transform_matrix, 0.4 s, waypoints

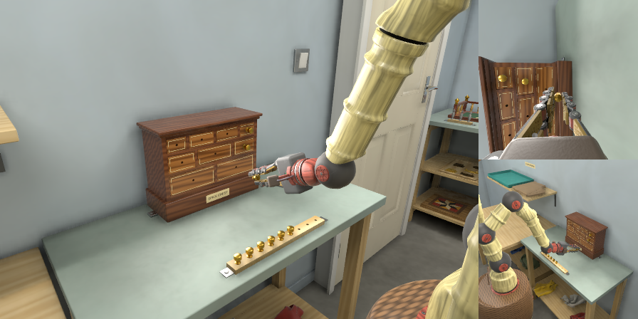R 592 101 101, 90 18 -40, -38 -13 -92, 15. Base. Camera -142 471 462, 86 -36 -35, -39 -92 0
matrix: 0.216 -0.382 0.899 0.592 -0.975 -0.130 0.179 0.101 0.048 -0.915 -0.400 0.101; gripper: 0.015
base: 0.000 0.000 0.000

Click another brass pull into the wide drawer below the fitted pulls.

matrix: 0.289 -0.017 0.957 0.644 -0.957 -0.020 0.289 0.118 0.014 -1.000 -0.022 0.099; gripper: 0.008
